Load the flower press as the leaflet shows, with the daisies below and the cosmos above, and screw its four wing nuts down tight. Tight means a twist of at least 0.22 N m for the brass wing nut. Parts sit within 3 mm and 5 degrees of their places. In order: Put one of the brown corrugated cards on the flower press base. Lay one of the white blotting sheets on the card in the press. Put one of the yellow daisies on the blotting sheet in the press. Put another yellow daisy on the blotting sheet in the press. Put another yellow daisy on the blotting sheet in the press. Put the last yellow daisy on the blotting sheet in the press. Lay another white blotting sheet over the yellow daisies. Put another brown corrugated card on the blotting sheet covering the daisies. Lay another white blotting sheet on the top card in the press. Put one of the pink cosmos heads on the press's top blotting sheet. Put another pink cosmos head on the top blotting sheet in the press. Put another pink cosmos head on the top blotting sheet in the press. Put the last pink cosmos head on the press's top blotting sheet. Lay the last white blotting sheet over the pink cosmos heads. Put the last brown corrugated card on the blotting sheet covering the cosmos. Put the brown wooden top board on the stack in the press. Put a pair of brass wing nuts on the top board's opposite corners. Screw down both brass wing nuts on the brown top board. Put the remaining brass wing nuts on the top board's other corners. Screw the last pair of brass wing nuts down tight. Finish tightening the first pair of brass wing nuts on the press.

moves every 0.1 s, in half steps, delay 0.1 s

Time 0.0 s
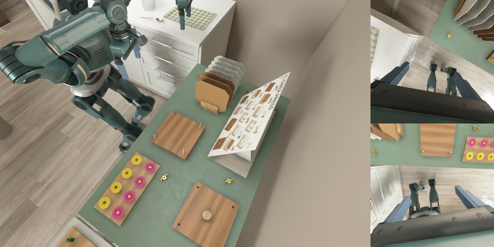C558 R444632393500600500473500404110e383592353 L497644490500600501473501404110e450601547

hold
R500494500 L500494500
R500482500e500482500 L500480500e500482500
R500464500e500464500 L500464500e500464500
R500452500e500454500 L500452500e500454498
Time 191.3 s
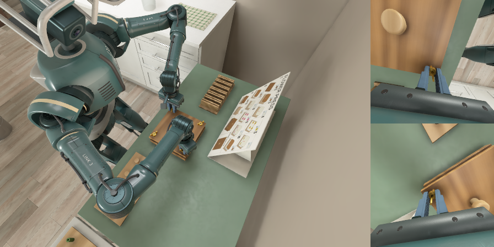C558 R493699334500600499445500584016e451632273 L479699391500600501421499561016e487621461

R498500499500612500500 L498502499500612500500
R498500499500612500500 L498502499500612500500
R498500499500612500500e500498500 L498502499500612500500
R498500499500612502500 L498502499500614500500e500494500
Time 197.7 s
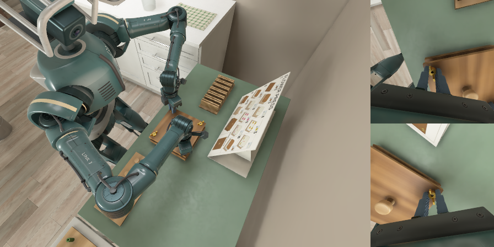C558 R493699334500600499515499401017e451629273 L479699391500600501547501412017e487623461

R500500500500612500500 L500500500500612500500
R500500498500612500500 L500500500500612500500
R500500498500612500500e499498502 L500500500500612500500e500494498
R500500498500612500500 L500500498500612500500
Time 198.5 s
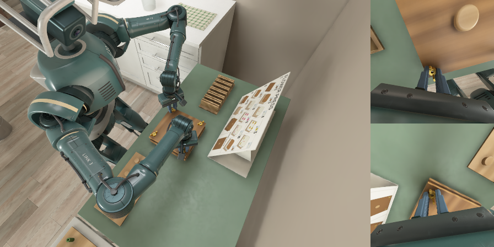C558 R493699334500600499400500495017e451631273 L479699391500600501407500463017e487622461

R500500498500612500500 L500500498500612500500
R500500498500612500500 L498500499500612500500e500492500
R498500499500612500500 L498500499500610500500
R498500499500612500500 L498500499500612500500
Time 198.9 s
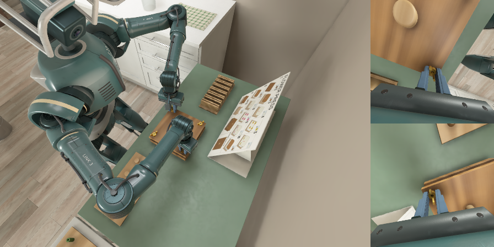C558 R493699334500600500429501571017e451632273 L479699391500600501410500544017e487621461

R498500499500612502500e498500499 L498500499500612500500e500498502
R498500499500612502500 L498500499500612500500
R498500499500612500500 L498500499500612502500
R500500500500612500500 L498500499500612502500e500494500
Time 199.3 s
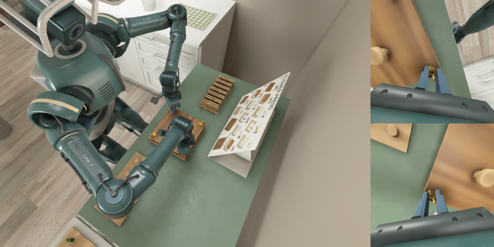C558 R493699334500600500505500600017e451632273 L479699391501600501472499596017e487621460

R502500500500610500500 L498500499499612502500
R501500498500610500500 L498500499498612500500
R501500498500612500500e500500500 L498500499500612500500e500498502
R501500498500612500500 L498500499500612500500
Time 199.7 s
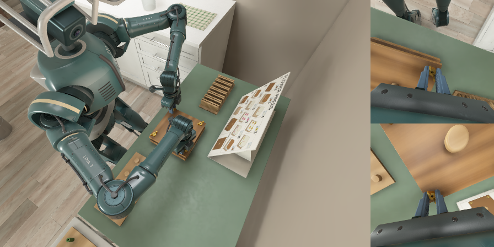C558 R493699334500600500577500564016e450634273 L479699391501600501552499585017e487621460

R500500498500612500500 L498500499500612502500e500494500
R499500496500612500500 L498500500500612502500
R499500496500604500500 L498500500500604500500
R499500496500566500500 L498500500500564500500
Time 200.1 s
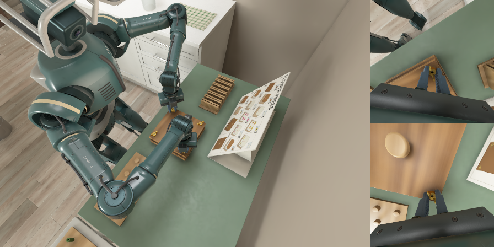C558 R493700334501600500599499486016e450635273 L479699391500600501598500519017e487620460

L498500500500524500500
R499500496499504502500
hold
hold
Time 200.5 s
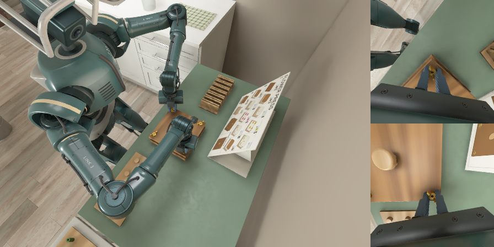C558 R493700334500600500594500467016e450636273 L479699391500600501600500499017e487620460

R499500496500500500510 L498500500500498500510
R499500496500500500508 L498500500500498500507
hold
hold
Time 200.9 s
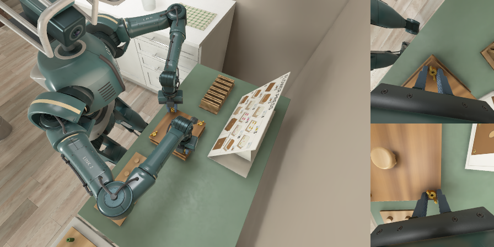C558 R493700334500600500594500467024e450636273 L478699390500600501600500499024e487620460

R500500502500492500530 L502500500500492500530
R500500500500454500500e503492503 L502500500500454500500e500492500
R500500500500412500500 L500500500500412500500
R500500500500392498500 L500500500500392500500
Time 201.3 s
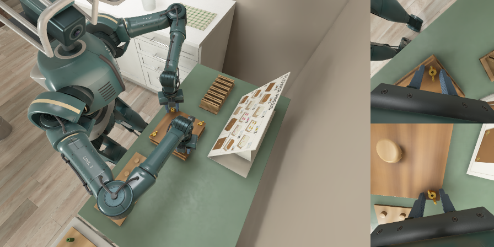C558 R493699334500600500599500490040e450635273 L479699391500600501597499523042e487620460

R500500500500388498500 L500500500500388500500
R500500500500388500500e502490501 L500500500500388500500e500500500
R500500500500388500500 L500500500500388500500
R500500500500388500500 L500500500500390500500
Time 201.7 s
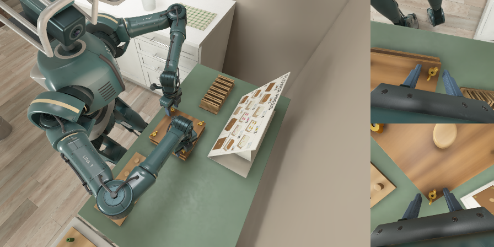C558 R493700334500600500574500567054e450634273 L479699391500600501548499587054e487620460

R500498500500390500500 L500500500500390500500e500500500
R500498500500390500500 L500500500500388500500
R500500500500388498500 L500500500500388500500
R500502500500388498500e502490501 L500500500500388500500e500502502
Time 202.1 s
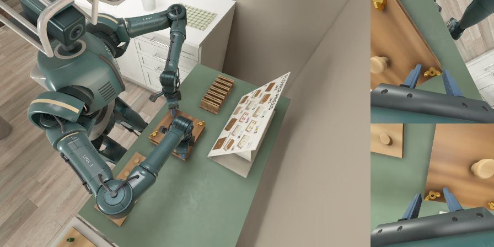C558 R493699334500600500501500600054e451633273 L479699391500600501468499595054e487621461

R500500500500388500500 L500500500500388500500
R500500500500388500500 L500500500500390500500
R500500500500388500500 L500500500500390500500e500500500
R500500500500390500500 L500498500500388500500
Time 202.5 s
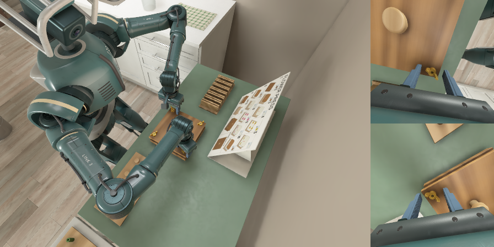C558 R493700334500600500426501567054e451632273 L479699391500600501408500540054e487622461

R500498500500390500500 L498498500500388500500
R500500500500388500500e502492501 L500500500500388500500e500502500
R500500500500388500500 L500502500500388502500
R500500500500388500500 L500500500500388502500
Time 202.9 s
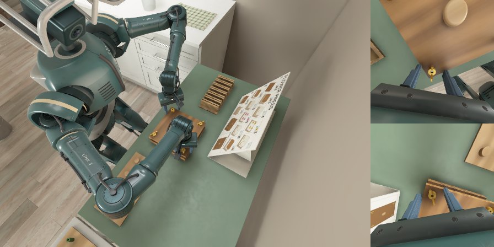C558 R493699334500600499400500490054e451631273 L479699391500600501409501458054e487622461

R500498500500388500500 L500500500500390500500e500500500
R500500500500388500500 L500500500500390500500
R500500500500388500500 L500500498500388500500
R500500500500390500500e502492501 L500500500500388500500e500502500
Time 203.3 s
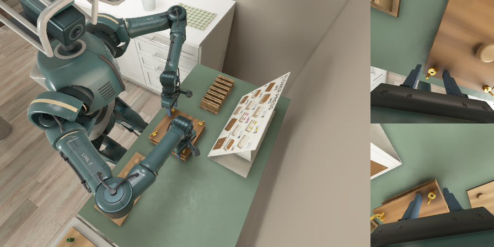C558 R493699334500600500441500420054e451630273 L479699391500600501469501405054e487622461

R500500500500390500500 L500500500500388500500
R500500500500388500500 L500500500500388500500
R500502500500388500500 L500500500500388500500e500502498
R500500500500388500500 L500500500500390500500
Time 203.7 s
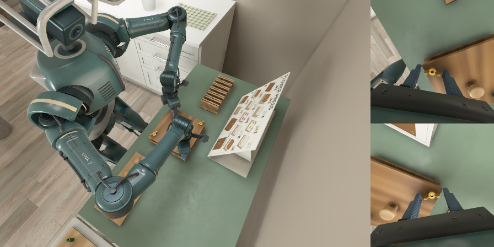C558 R493699334500600500520500402054e451629273 L479699390500600501551501414054e487624461

R498500500500396500500e501490504 L500500500500398500500
R500498500500436500500 L500500500500434500500
R500500500500476498500
hold
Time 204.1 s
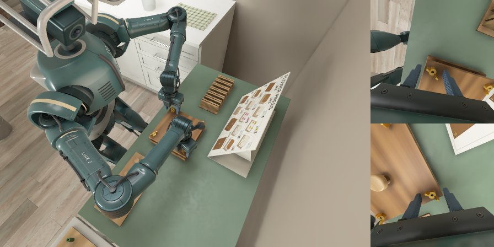C558 R493699334500600500572500430054e451628273 L479699390500600501591500457054e487624462

R500500500500502500460 L500500500500500500460
R500500500500502502460 L500500500500500500460
R500500502500500500460 L500500500500500500461
hold
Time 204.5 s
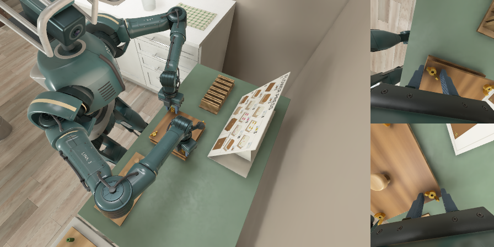C558 R493699334500600500572500430037e451628273 L479699390500600501591500458036e487624462

R500500500
hold
hold
hold
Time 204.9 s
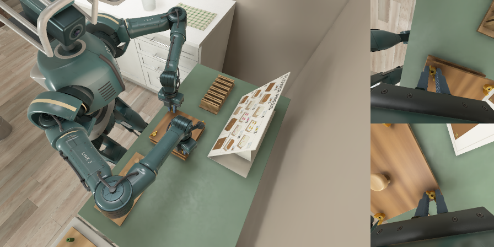C558 R493699334501600500572499430017e451628273 L479699390500600501591500458017e487624462

R500500498500508500493 L500498502500508500494
R500500498500546500504 L500498502500548500500
R500500498500588500500 L500500502500588500500
R500500498500608500500 L500500502500608500500e500492498
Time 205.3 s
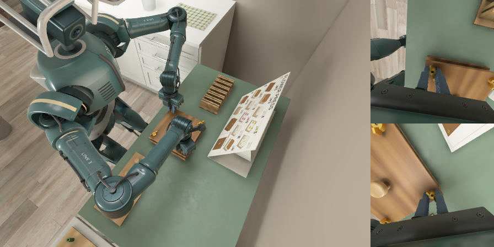C558 R493699334501600500554499416017e451628273 L479699390500600500578501438017e487624462

R500500498500614502500 L502500500500612500500
R500500498500614502500 L502500500500612498500
R500500498500612500500e499500502 L502500500500612498500e500494500
R500500498500612500500 L502500500500612500500
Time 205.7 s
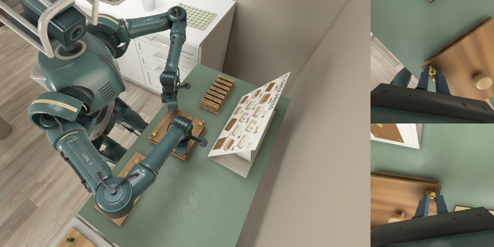C558 R493699334500600500474500403017e451630273 L479699391500600501507501400017e487623461

R500500498500612500500 L501500498500612500500
R500500498500612502500 L501500498500612500500e501496496
R500500498500612502500 L501500498500612498500
R500500498500612500500 L501500498498612500500e500492500
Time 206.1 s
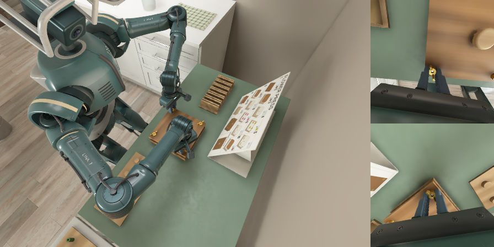C558 R493699334500600500411500454017e451630273 L479699391500600502430501428016e487623461

R500500498498614500500 L500498498498612500500
R500500498500612500500 L499498496500612500500
R500500498500612500500e500500500 L499498496500612500500e501496496
R500500498500612500500 L499500496498612500500
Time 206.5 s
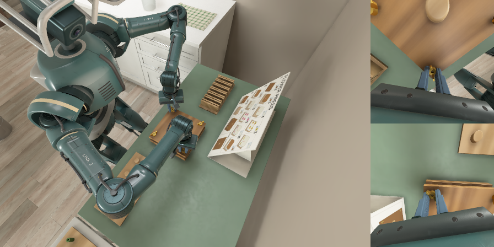C558 R493699334500600500406501535016e451631273 L479699391500600502400500503017e487622461

R500500498500612500500 L499500496498612500500
R500500498500612502500 L497500497498612500500e500494498
R500500498500612502500 L497498497498612500500
R500500498500612500500 L497498497498612500500
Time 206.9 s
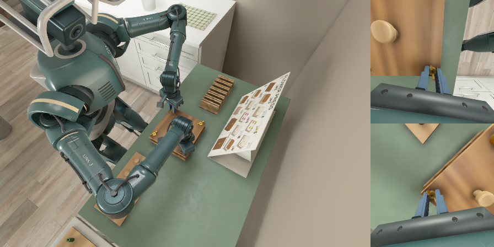C558 R493700334500600500464500593016e451632273 L479699391500600501435499576016e487621461

R500500498500612500500e500498500 L497498497498612500500e500496498
R500500498500612500500 L498498499500612500500
R500500498500612500500 L498498499500612500500
R500500500500612500500 L498498499500612500500e500498500
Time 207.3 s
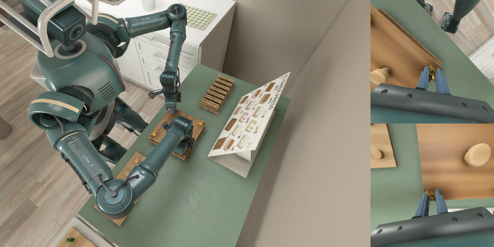C558 R493700334500600500545500589016e451633273 L479699391501600501513499599016e487620460

R500500500500612500500 L498498499500612502500
R500500500500612500500 L498498500500612502500e500496500
R500500500500612500500 L498498500498612500500
R500500500500612502500 L498498500498612500500
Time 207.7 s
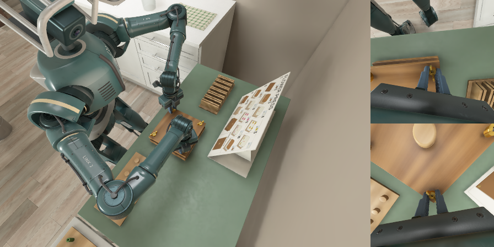C558 R493700334501600500596499527016e450634273 L479699390500600501582499557016e487620460

R500500500500604502500 L498498500500604500500e500494498
R500500500500564500500 L500498500502566500500
R500500500500524500500
hold
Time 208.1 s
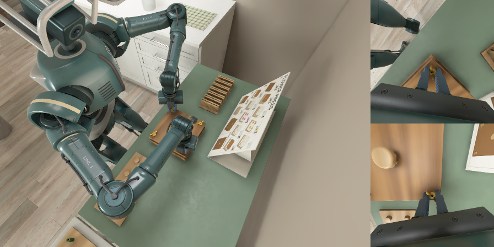C558 R493700334500600500595500468016e450635273 L479699390500600501600500500016e487620460

hold
L500498502500500500500
hold
R500500500500500500510 L500498502500500500510
R500500500500500500508 L500498500500500500508
L500500500
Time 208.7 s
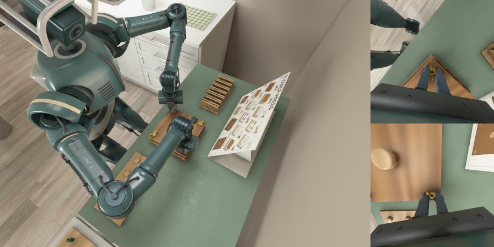C558 R493700334500600500594500467021e450636273 L479699390500600501600500500021e487620460

hold
R500500500500474500530 L500500500500474500530
R500500500500430500500e502492501 L500500500500430500500
R500500500500400500500 L500500500500400500500
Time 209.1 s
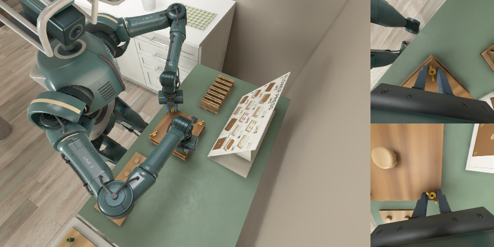C558 R493700334500600500597500474029e450636273 L479699390500600501600500507029e487620460

R500498500500390498500 L500500500500390500500e500500500
R500498500500388500500 L500500500500388500500
R500500500500388500500 L498500500500388500500
R500500500500388500500e502490500 L500500500500388500500e500500502
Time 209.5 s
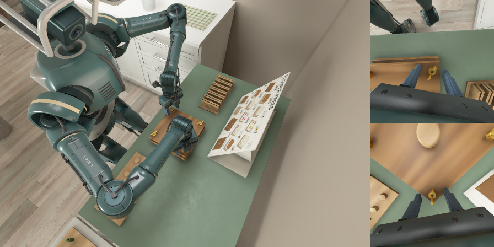C558 R493699334500600500587500550054e451634273 L479699390500600501566499575054e487620460

R500500500500388500500 L500500500500390500500
R500500500500388500500 L500500500500390500500
R500500500500390500500 L500500500500388500500e500500500
R500500500500390500500 L500500500500388500500
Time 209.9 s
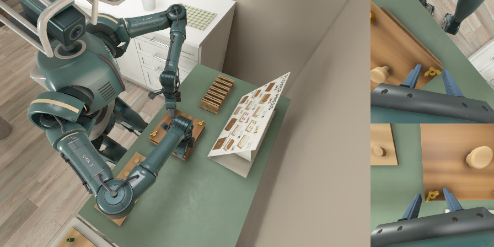C558 R493699334500600500521501598054e451633273 L479699391500600501488499599054e487621461

R500500500500388500500e500490498 L500500500500388500500
R500500500500388500500 L500500500500388500500
R500500500500388500500 L500500500500388500500e500500502
R500500500500388500500 L500500500500390500500
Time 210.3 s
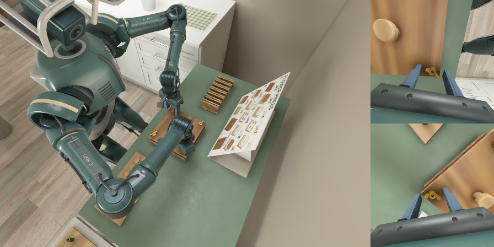C558 R493699334500600499442501581054e451631273 L479699391500600501418500558054e487621461

R500500500500388500500 L500500500500390500500
R500500500500390500500 L500500500500388500500e500500500
R500500500500390500500 L500500500500388500500
R500500500500388500500 L500500500500388500500
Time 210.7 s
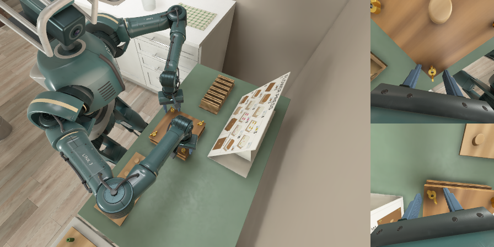C558 R493699334500600499401500511054e451631273 L479699391500600501402501478054e487622461

R500500500500388500500e500490498 L500500500500388502500e500502500
R500500500500388500500 L500500500500390502500
R500498500500388500500 L500498500500390500500
R500500500500390500500 L500500500500388500500
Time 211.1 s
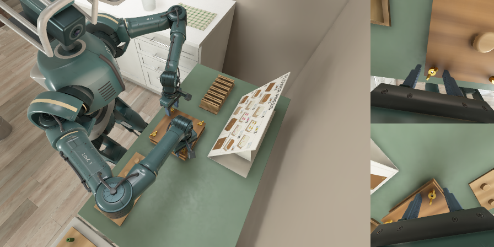C558 R493699334501600499425500434054e451630273 L479699390500600501450501413054e487622461

R500500500500390500500 L500500500500388500500e500500498
R500500500500388500500e502492501 L500500500500388500500
R500500500500388500500 L500500500500388500500
R500500500500388500500 L498500500500390500500
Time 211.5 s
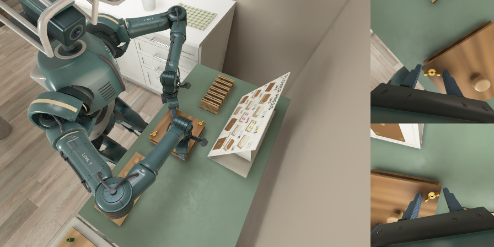C558 R493699334501600500499500400054e451629273 L479699391500600501531501405054e487623461

R500500500500388500500 L500500500500390500500
R500500500500414500500 L500500500500414500500
R500500500500458500500 L500500500500458500500
L500500500500488500500
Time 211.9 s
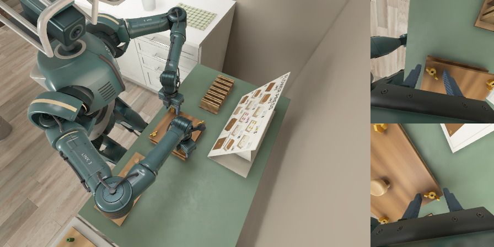C558 R493699334500600500568500427054e451629273 L479699391500600501588500453054e487625462

hold
R500500500498502500460 L500500500500500500460
R500500500500500500460 L500500500500502500460
R500500500500500500461 L500500500500502500460
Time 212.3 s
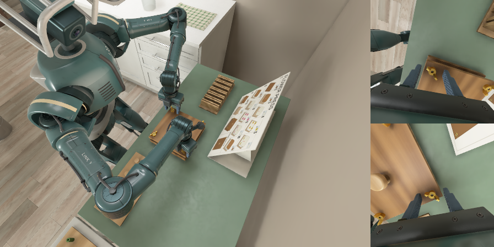C558 R493699334500600500572500430050e451629273 L479699390500600501591500458054e487625462

L500500500500500500466
hold
hold
hold
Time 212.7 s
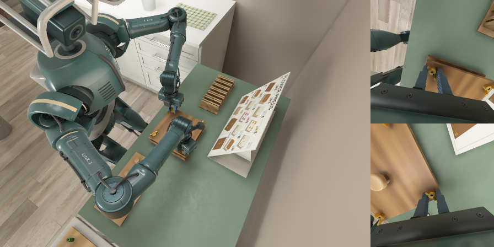C558 R493699334500600500572500430017e451629273 L479699390500600501591500458019e487625462

hold
R502498500500514500493 L500500500500524500500e500490494
R502500500500536500504 L500500500500568500493
R502500500500552498500 L500500500500598500504
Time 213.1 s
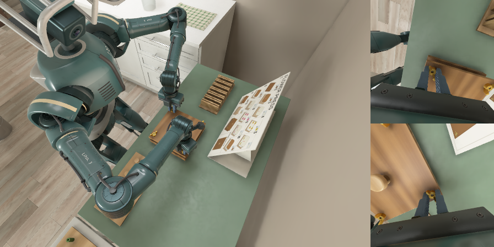C558 R493699334500600500569500428017e451629273 L479699391500600501587501452017e487624462

R502500500500558498500 L500500500500608500500
R502500500500558500500 L500500500500610500500e500494500
R502500500500558500500e502496501 L500500500500610500500
R502500500500560500500 L500500500500610500500
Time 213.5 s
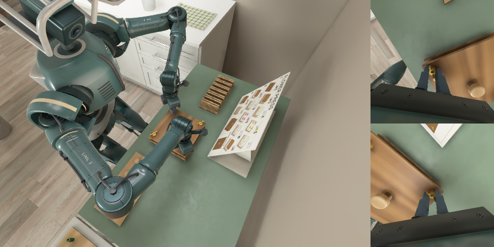C558 R493699334500600499535499406016e451630273 L479699391500600501529501404017e487623461

R502500500500560500500 L500500500500608500500
R502500500500558500500 L500500500500608500500e500494500
R502500500500558498500 L500500500500610500500
R501500498500558498500 L500500500500610500500
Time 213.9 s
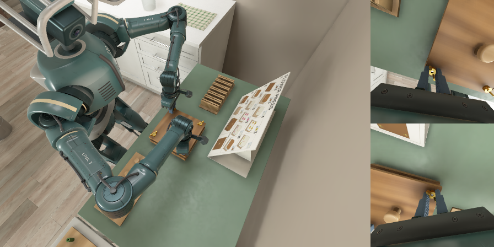C558 R493700334500600500492500400016e451629274 L479699391500600501450501413017e487622461

R501500498500558500500 L500500500500610500500e500494500
R501500498500558500500 L500500500500608500500
R501500498500558500500 L500500500500608500500
R501500498500558500500 L500500500500610500500e500496500
